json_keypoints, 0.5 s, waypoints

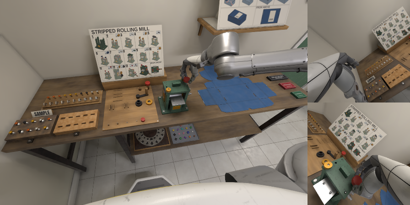R 571 -256 198, -1 -1 -100, 94 33 -1, 25, tips 15 30 134, 27 71 135, 6 70 134, -11 47 60. L 435 516 446, 0 0 -100, -100 0 0, 104, tips 9 10 133, 25 -112 135, 6 -113 135, -11 -113 131. Base. Head -9 51. Camera 128 -12 600, 61 -10 -78, -16 -99 0
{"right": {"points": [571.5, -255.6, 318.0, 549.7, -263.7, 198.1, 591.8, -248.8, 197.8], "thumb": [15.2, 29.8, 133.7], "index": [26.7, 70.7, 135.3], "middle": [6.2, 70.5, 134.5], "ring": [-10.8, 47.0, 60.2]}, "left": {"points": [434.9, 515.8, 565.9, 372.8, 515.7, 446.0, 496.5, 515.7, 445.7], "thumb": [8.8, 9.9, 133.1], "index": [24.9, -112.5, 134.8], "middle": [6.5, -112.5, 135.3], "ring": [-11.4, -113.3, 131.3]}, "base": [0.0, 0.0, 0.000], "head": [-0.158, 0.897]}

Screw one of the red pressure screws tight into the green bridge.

{"right": {"points": [572.0, -255.6, 318.0, 559.2, -246.9, 198.1, 584.7, -263.3, 198.0], "thumb": [16.1, 45.6, 129.7], "index": [24.6, 62.5, 133.2], "middle": [6.2, 64.3, 132.4], "ring": [-10.8, 47.1, 60.2]}, "left": {"points": [435.0, 516.0, 565.6, 372.9, 515.9, 445.7, 496.6, 515.9, 445.5]}, "base": [-0.1, 0.0, 0.000]}
